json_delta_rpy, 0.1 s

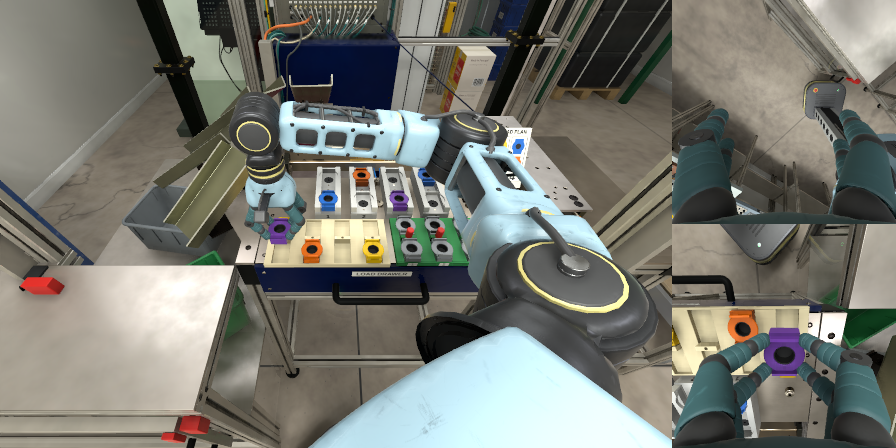R 461 -216 81, 0 0 -100, 67 75 0, 27, tips 19 -21 130, 19 22 130, -19 22 130, -19 -21 130. L 327 466 447, 0 0 -100, 0 -100 0, 112, tips 19 66 131, 19 -66 131, -19 -66 131, -19 66 131. Base. Head -42 48. Camera 111 -52 504, 50 -45 -74, -67 -74 0

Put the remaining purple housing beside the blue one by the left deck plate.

{"right": {"position": {"x": 8.7, "y": -17.9, "z": -0.6}, "grip": 0.11}}
